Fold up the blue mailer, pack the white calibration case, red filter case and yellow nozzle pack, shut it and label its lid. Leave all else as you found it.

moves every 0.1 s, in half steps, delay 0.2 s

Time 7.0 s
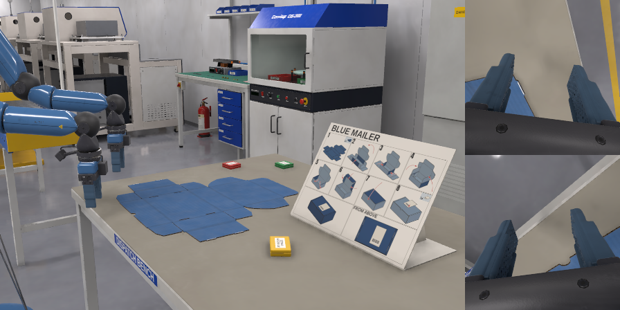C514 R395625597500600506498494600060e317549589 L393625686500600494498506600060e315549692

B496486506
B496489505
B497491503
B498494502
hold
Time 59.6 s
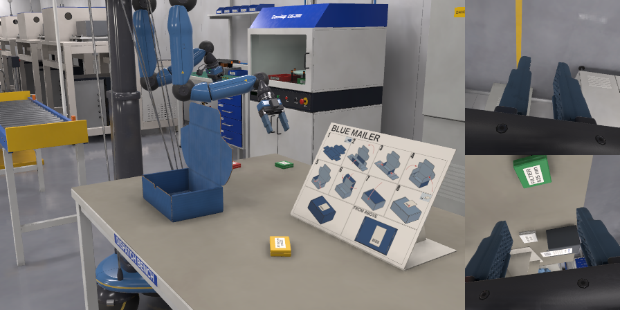C514 R545605747529582450586500550072e448564771 L485582890530594516452501588027e398564865

R500546500e498540501 L500546500e496540499
R500538500e500540500 L500538500e500540500
R498536501e500540500 L498536501e500540500
R500530500e500540500 L500530500e504540501
R500516500e502528499 L500516500e507528502
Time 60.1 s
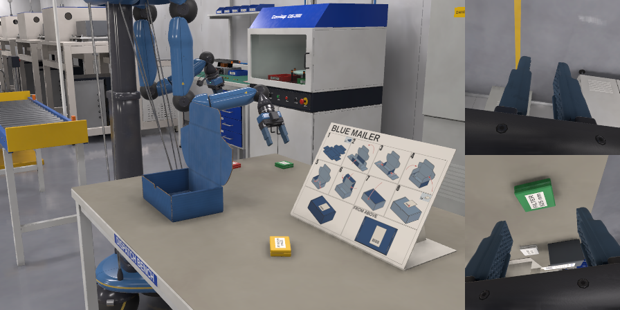C514 R545619747529582450586500550072e448578771 L485596890530594516452501588027e398578865

hold
hold
hold
hold
R511500449500502500500
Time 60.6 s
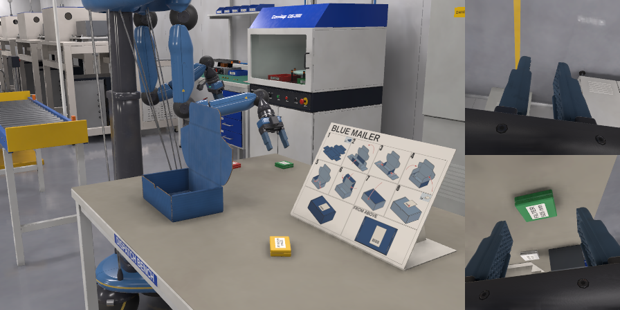C514 R545622747529582450586500550072e448581771 L485599890530594516452501588027e399581865

R525500400500504500500
R528500383499506502500
R526502383499506502500
R525502384498504501500
R522502382
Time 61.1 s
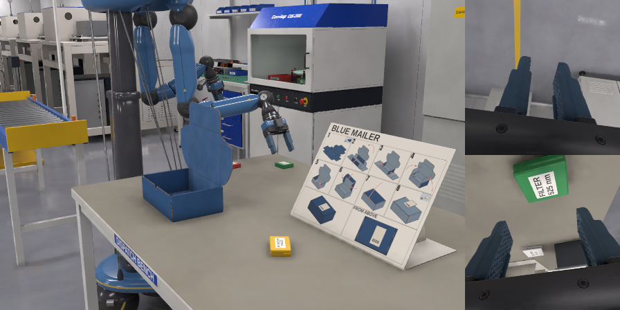C514 R549622730527582449588500548072e454581771 L485599890530594516452501588027e398581865

R522500382500502500500
R523498384
R523498384
R521500385502500499500
R517508396
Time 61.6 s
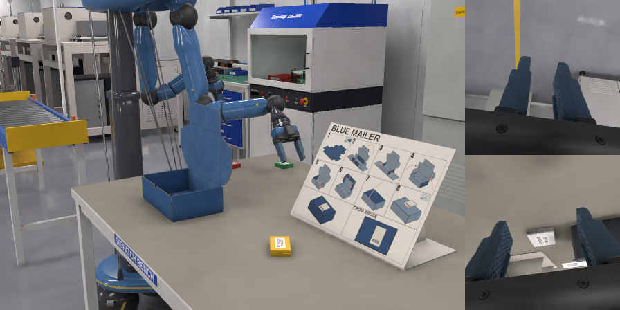C514 R555623698525582449589501546072e469579763 L485599890530594516452501588027e398581865

R516512415
R510506452
hold
hold
R501500502
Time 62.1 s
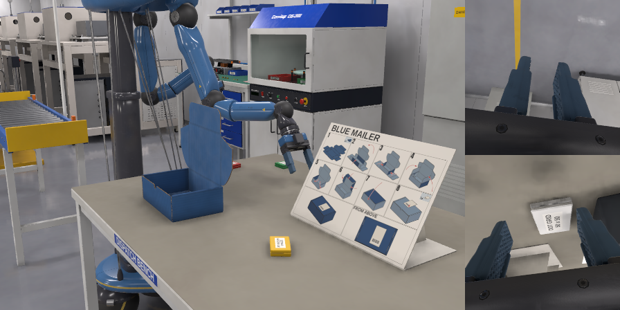C514 R559625673525583450589500546072e480574750 L485599889530594516452501588027e398581865

hold
R503504497 L501502489496504501500
R521518484498502499500 L512520443481518505500
R538530471495504497500 L520538397465534509500
R538532463 L522544376456542512500
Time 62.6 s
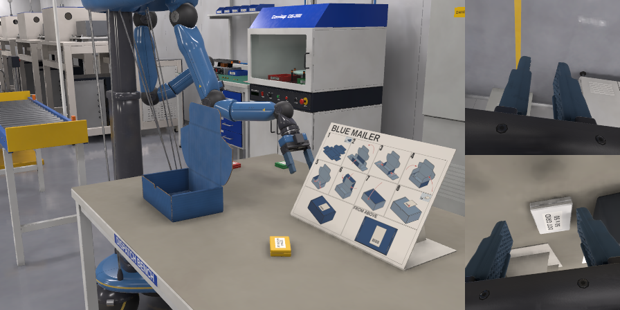C514 R560625673526582449589500546072e480573750 L485599889529595514453502588027e399581865

R528530459499502498500 L521542372454544512500
R520524459 L517538371454544512500
R517520464500500500500 L512536368452544513500
R512512474 L509530371449542512500
R505506486500500500476 L508526376449540512500
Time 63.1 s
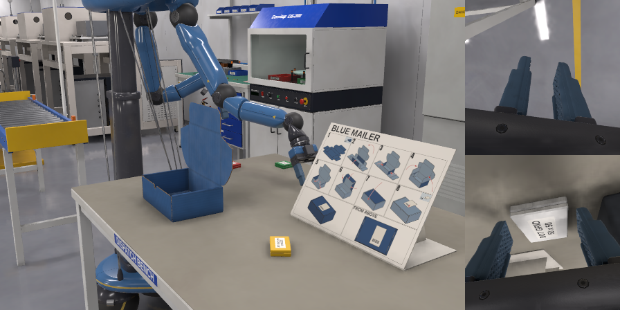C514 R568633663526581447590500543072e491566741 L490611856515594468486534593027e406581866

R501502496 L507522386455534510500
L503516404461528510500
R500500500 L501506444477516506500
L499500482
hold
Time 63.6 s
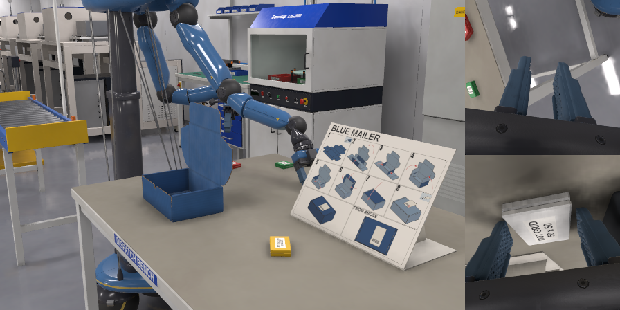C514 R570635659525581447590500543072e495561737 L492618824487572432509570571027e419578865

hold
hold
hold
hold
R498494501
R489470511
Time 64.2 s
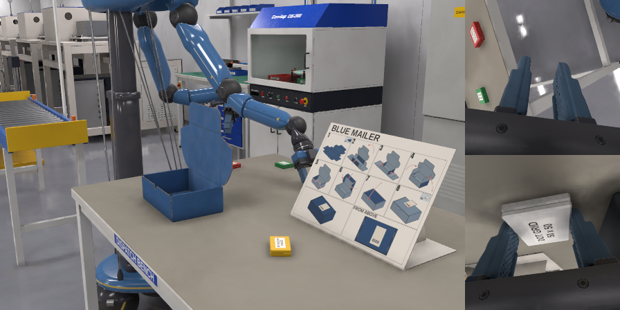C514 R570636659525581447590500543057e495561736 L492618822485569430510572569027e420578865

R475444523
R448438531502504508500
R415446531504510524500
R421454544505510534500
R454458566504504538500
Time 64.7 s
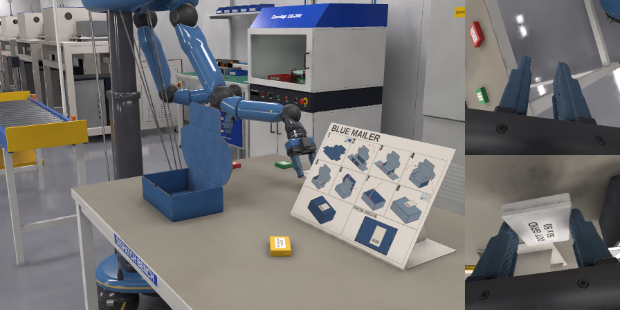C514 R561625664521583448591504542057e487568743 L492618822485569430510572569027e420578865

R502458582501494529500
R544460587497484511500
R567460586494476502500
R572458584493474498500
R570462576493476498500
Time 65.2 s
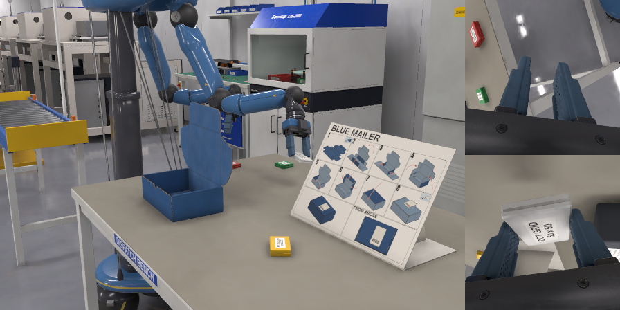C514 R561612687506585448584523548057e487572753 L492618822485569430510572569027e420578865

R565468563494480502500
R546480541496486501500
R521492517
hold
hold
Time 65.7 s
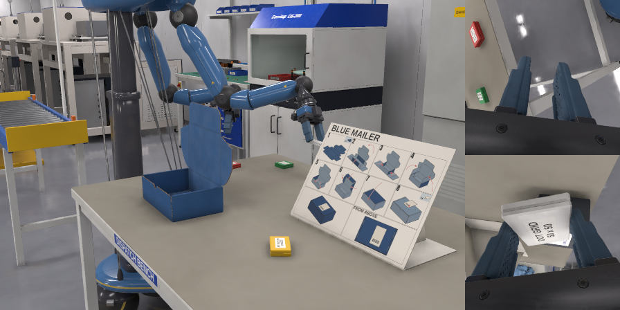C514 R575605701515583446576526560057e492570758 L492618822485569430510572569027e420578865

hold
hold
hold
R498498501
hold
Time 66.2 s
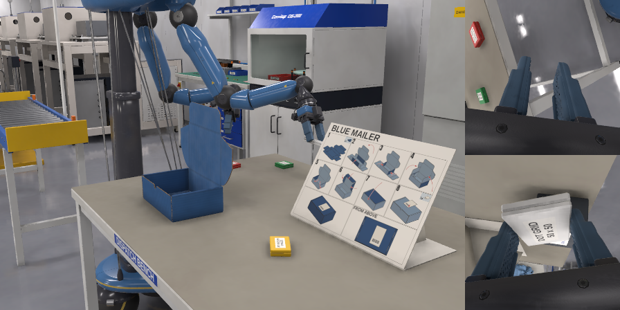C514 R575605701515583446576526560057e492570758 L492618822485569430510572569027e420578865

hold
hold
B497500500
B489500500
B479500500
B468499499
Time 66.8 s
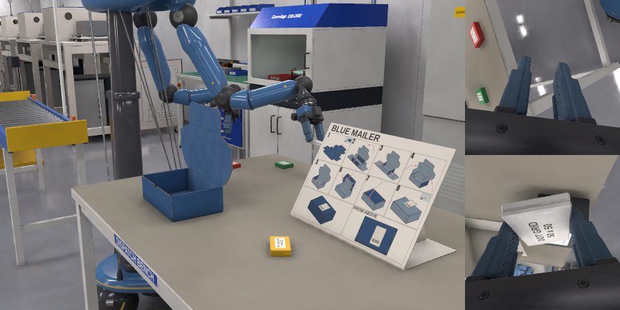C514 R574605700514583446576526560057e490570757 L491618821485569429510572569027e419578864

B459499499
B450499499
B444499499
B439498499
B437499499
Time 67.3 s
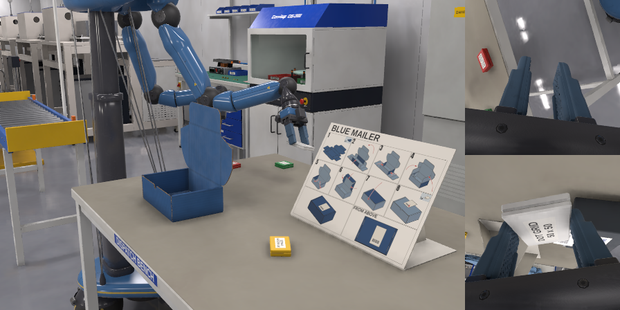C514 R552605686514583446576526559057e469570744 L469618808485569430510572569027e398578851

B435499498
B436499498
B437498499
B441498499
B446499499
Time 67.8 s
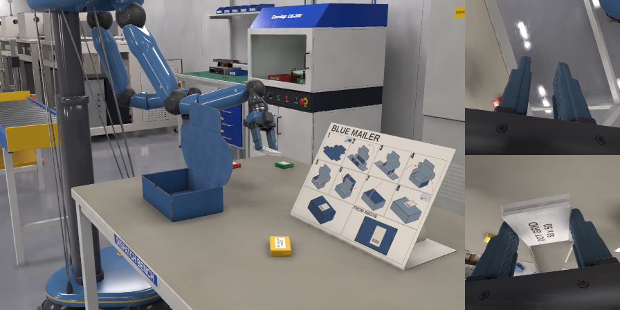C514 R521605667514583446576526559057e438570725 L439618789485569430511572569027e368578833

B454499499
B463499499
B472499499
B482500500
B492500500
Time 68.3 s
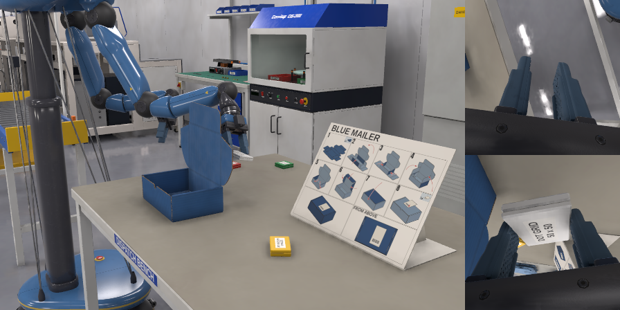C514 R501604655514583446577525559057e420570714 L419618777485570430511572569027e350578822

hold
hold
hold
hold
hold
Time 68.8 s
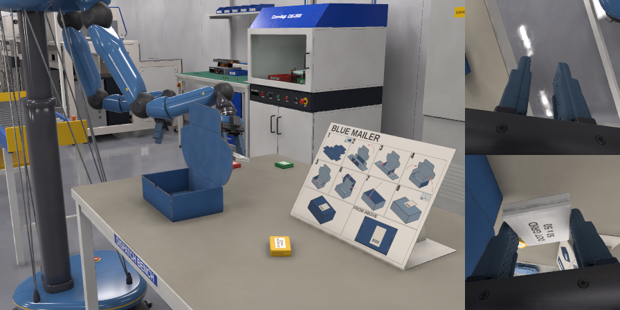C514 R499605654514583445577526559057e416570712 L417618776484569430511572569027e346578819

hold
hold
hold
R511470542509480487500 L454504529
R519438580518460476500 L409506556
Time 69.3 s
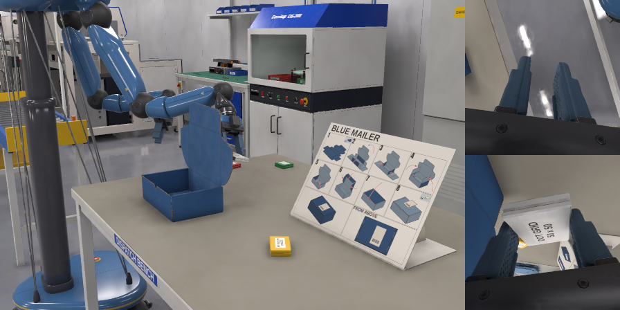C514 R498605653514583446577526559057e416570711 L417618775484569430511572569027e346578819

R504418586521452471500 L398504559499498498500
R485408576519450470500 L412502549501498498500
R468406558514452469500 L449502526
R457408541511454472500 L486500508
R446412523505456474500
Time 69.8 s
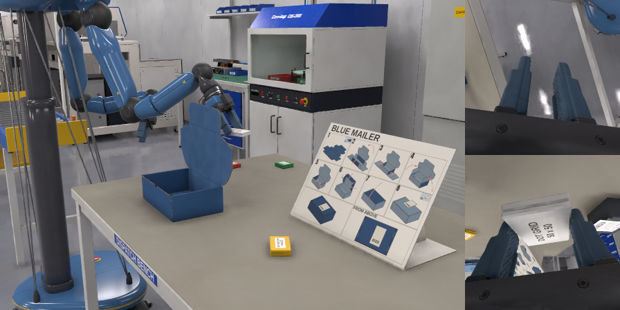C514 R499585673550581471551499586057e405575715 L396619788486570430511571569027e326581820

R435416511500458475500
R421422500496462476500
R411428491490466478500
R404438482485468481500
R404450474481470484500
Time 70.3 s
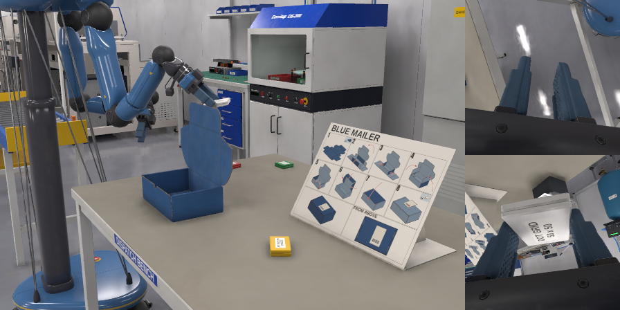C514 R481562676575566496513491599057e392579714 L396619788486570430511571569027e325581820

R405466461478474487500
R406484451475476492500
R415508438479478497500
R430532424482482501500
R453556419488484508500
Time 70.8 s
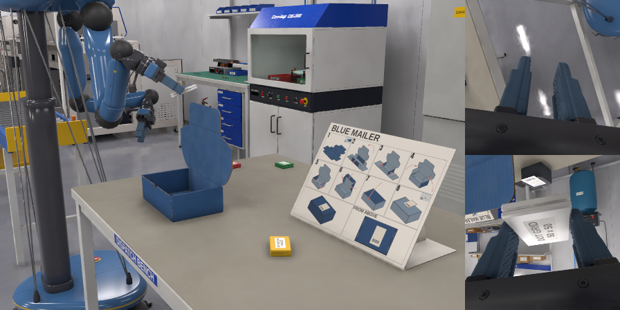C514 R454553667582557505486512598057e383580711 L396619788486570430511571569027e325581820

R477576421493486512500
R497590428498486515500
R511596441503488518500
R519602454504488522500
R522606465504488524500
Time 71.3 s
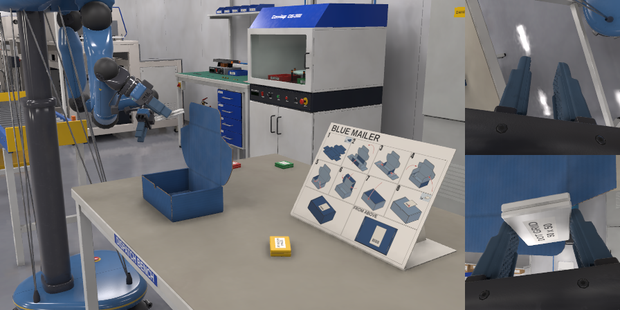C514 R447574645574566514468515594057e383578702 L396619788486570430511571569027e325581820

R523608479504486524500
R524608489504486524500
R520600499504488522500
R514592505501490518500
R507590504501494510500
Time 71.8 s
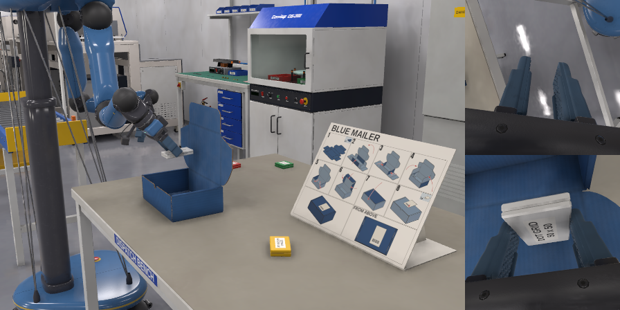C514 R453601640558577526455503589057e387575696 L396619788486570430511571569027e325581820

R501592502
R498590501
R498584501
R498564501
R500542500498500501512
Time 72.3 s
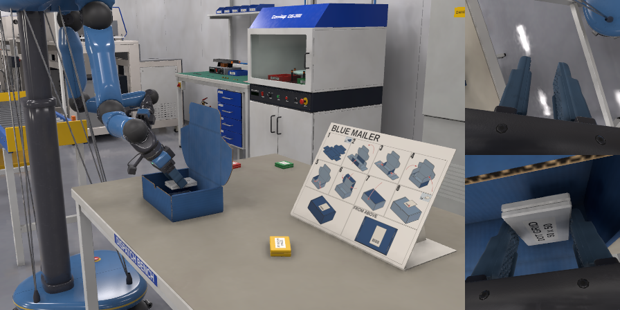C514 R454626641552580529451500587057e389575696 L396619788486570430511571569027e325581820

R499520498 L500500500
hold
R498498501
hold
hold
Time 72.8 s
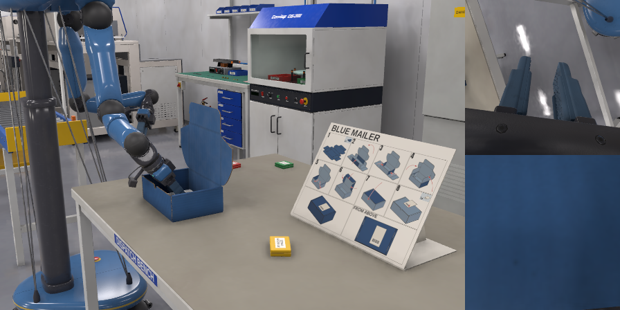C514 R454635641552581528451500587063e390574695 L396619788486570430511571569027e325581820

R500494500
R500460500
R500422500
R500404500
R499400504500500500500
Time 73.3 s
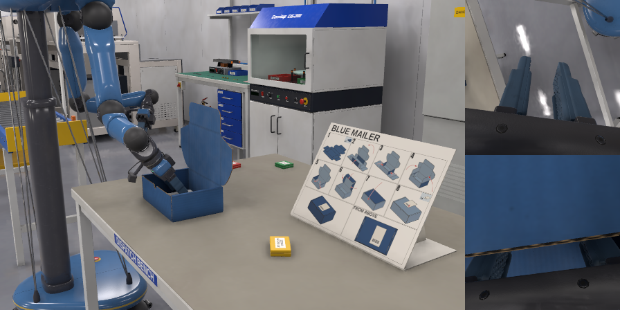C514 R454626641552581528452500588069e389575696 L396619788486570430511571569027e325581820

R495398520491502498500
R490400540484504494500
R485406558479504491500
R484410573477502492500
R486416580477502492500
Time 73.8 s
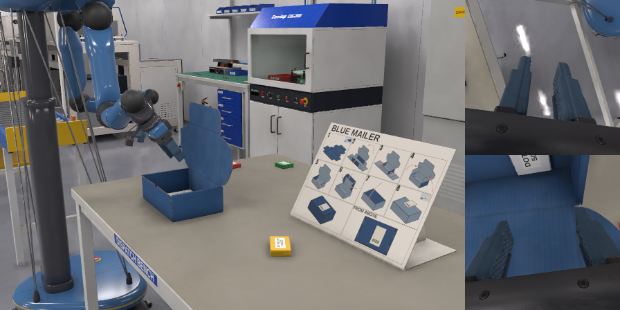C514 R453601646554582519454510588069e387577701 L396619788486570430511571569027e325581820

R488424586479500493514
R496434592482498495500
R508444597484496496500
R530466597490490501500
R555492595496486507500
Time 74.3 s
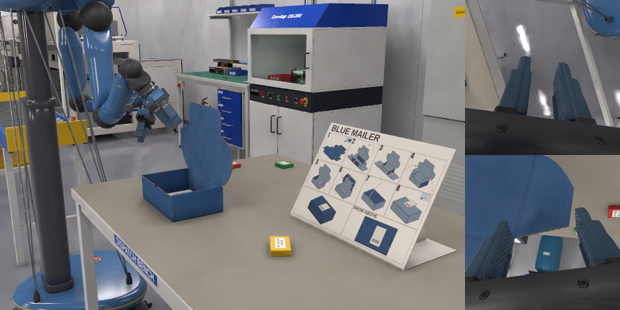C514 R450580670559581502456531584072e379581719 L396619788486570430511571569027e325581820

R570522585502484514500
R579542576503486520500
R579554570504488522500
R572562568502488524500
R566566569501492527500
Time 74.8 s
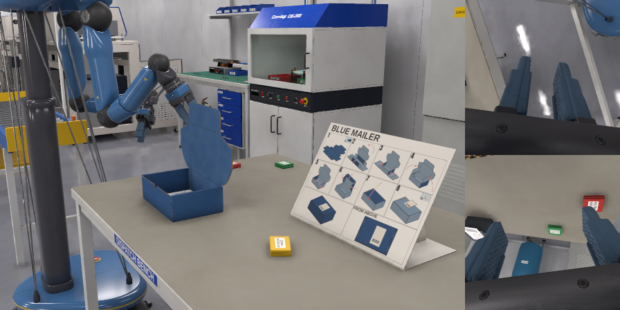C514 R467583694549587506443526578083e382581721 L396619788486570430511571569027e325581820

R560568571499494527500
R553574573498496530500
R545576575496498530500
R537578575494500531500
R530580573491500529500
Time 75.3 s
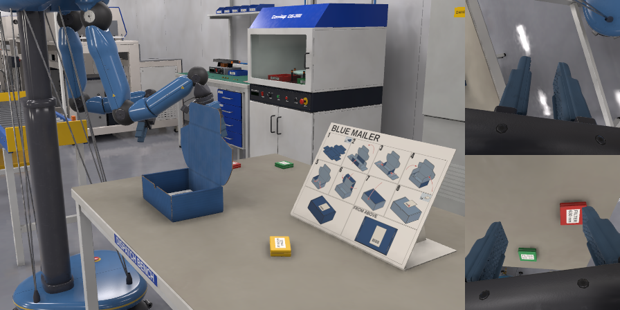C514 R484603713523597508434510574083e397578721 L396619788486570430511571569027e325581820

R521578561490500525500
R512570546492500517500
R507542525496500507500
R502512508499500502500
hold
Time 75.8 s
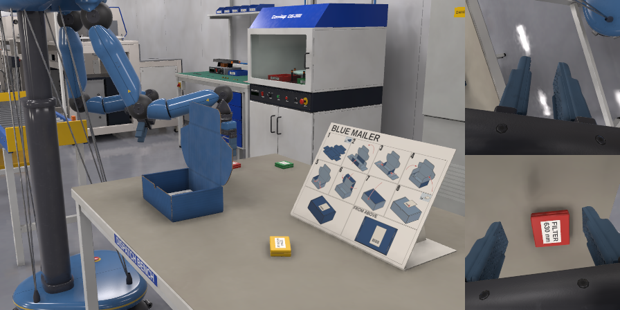C514 R490624729500600500433500574083e411574727 L396619788486570430511571569027e325581820

hold
R500510508500508500500
R503522518500516500500
R507532519
R512538515
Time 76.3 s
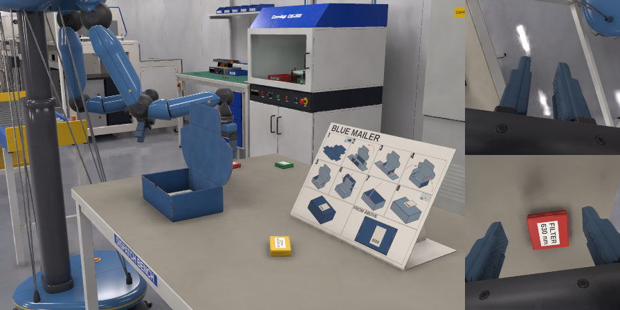C514 R491626731500600500437500578083e411574728 L396619788486570430511571569027e325581820

R514542513
R513540511
R510528508
R505516505499500498462
hold
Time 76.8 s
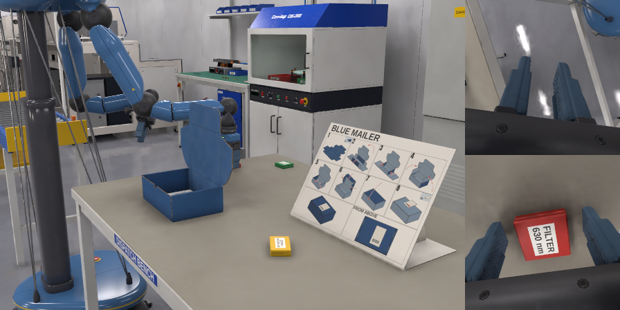C514 R494636734499600500438500578083e414572729 L396619788486570430511571569027e325581820

R500500500
hold
hold
hold
hold
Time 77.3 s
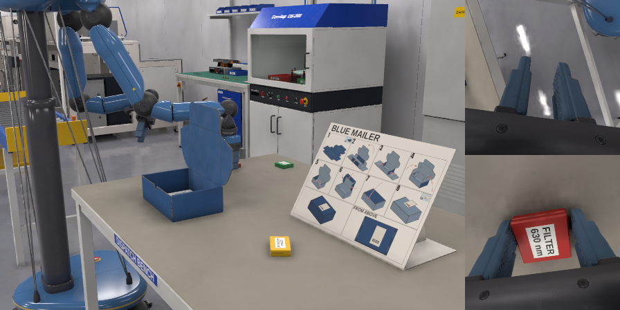C514 R494637735500600500438500579055e415572729 L396619788486570430511571569027e325581820

hold
R500492500
R500456500
R501416496502502499500
R504398478502510493500
R508396454502520485500
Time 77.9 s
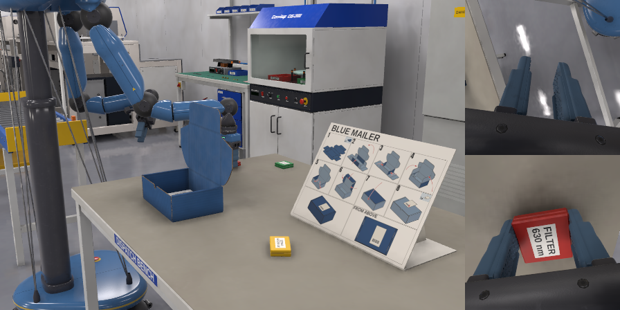C514 R494633735500600500438501579054e414572729 L396619788486570430511571569027e325581820

R507402434503528481500
R506408422504530476500
R502412417503532474500
R495416412503532474500
R491416411503532472500
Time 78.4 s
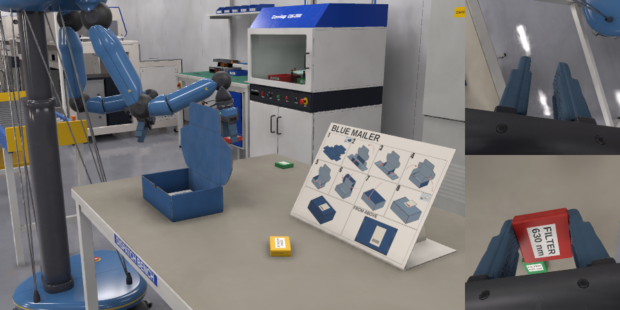C514 R496604719519598501458507590054e410574723 L396619788486570430511571569027e325581820

R484416411503532472500
R480418410501530475500
R478420411500528475500
R476422409500526475500
R469422409500526475500
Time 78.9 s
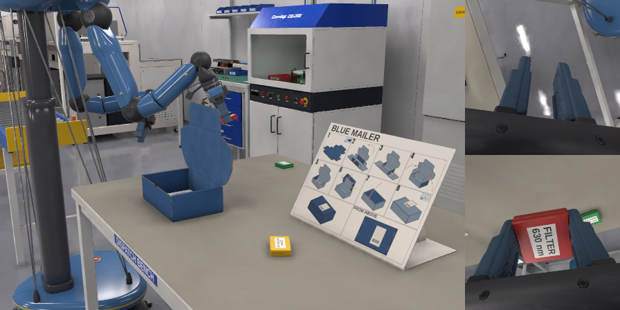C514 R492580694542590494489511599054e406575716 L396619788486570430511571569027e325581820

R465424410498526478500
R461428409497526480500
R456434406497528480500
R453442403499528482500
R450454400501530487500
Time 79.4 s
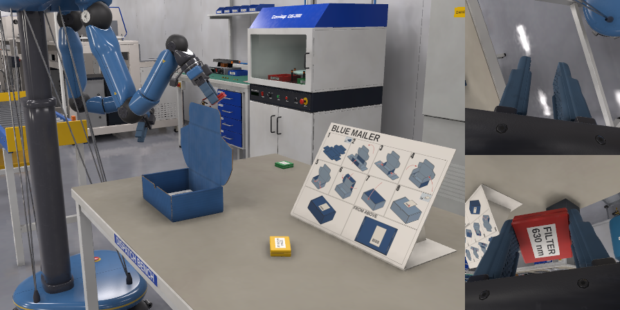C514 R484561672557580482513512598054e405574708 L396619788486570430511571569027e325581820

R449468394504532491500
R450492391510534497500
R452520393516536504500
R460552405523536510500
R468580420529536515500
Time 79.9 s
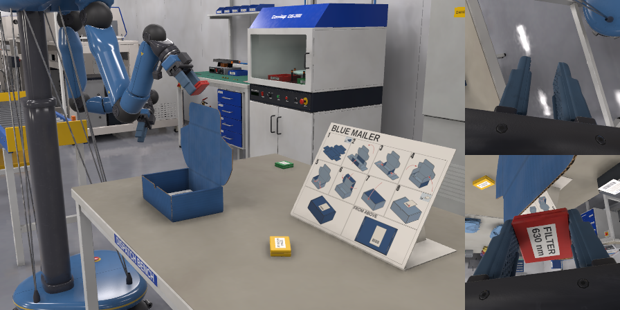C514 R470551643558575467543506590054e403572696 L396619788486570430511571569027e325581820

R473600437530534521500
R475612455532532525500
R474618472532530527500
R474620486530528527500
R471620500528524528500
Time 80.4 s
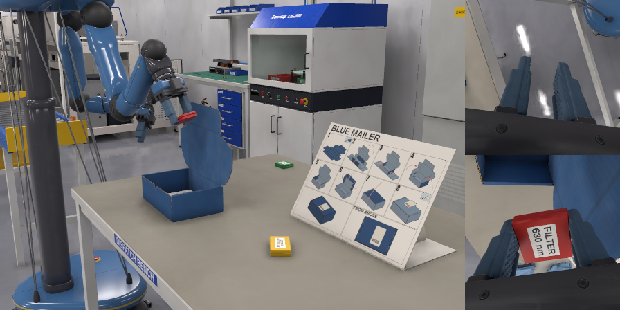C514 R460574622535590474570493571054e402569689 L396619788486570430511571569027e325581820

R470616510526522528500
R471604516524518527500
R474584519519514524500
R485546514
R495514505503502503500
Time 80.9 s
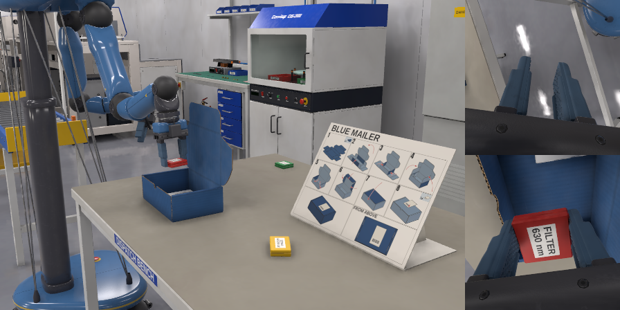C514 R452606622506600496586497551054e403567687 L396619788486570430511571569027e325581820

hold
hold
R500540500
R502582499
R502594499
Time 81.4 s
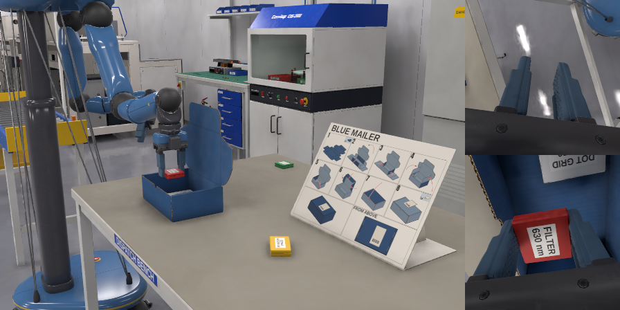C514 R450612624500600500588500548054e404567687 L396619788486570430511571569027e325581820

R500584500
R498562501
R500540500498500499512
R500520500
hold
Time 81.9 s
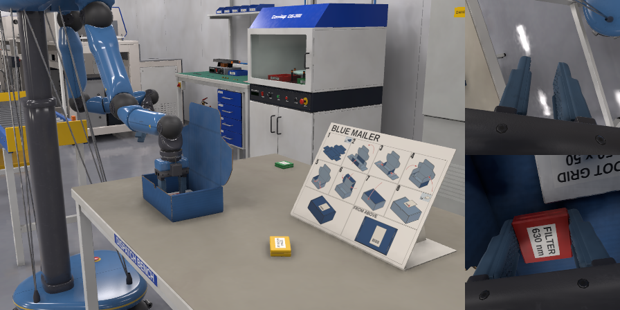C514 R450635624500600500588500548054e403568687 L396619788486570430511571569027e325581820

hold
hold
hold
R500492500
R500460500
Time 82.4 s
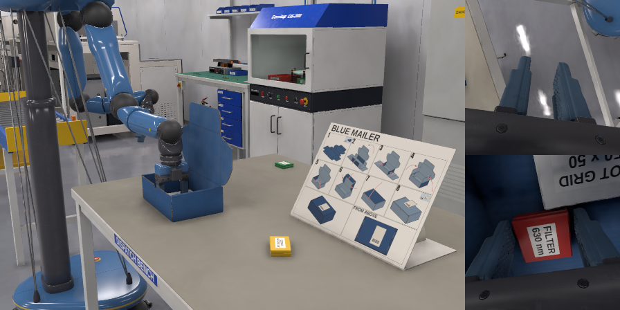C514 R450636624500600500588500548066e403568688 L396619788486570430511571569027e325581820

R500424500
R500404500
R500400500499498498500
R510392491494492487500
R520386482489482474500
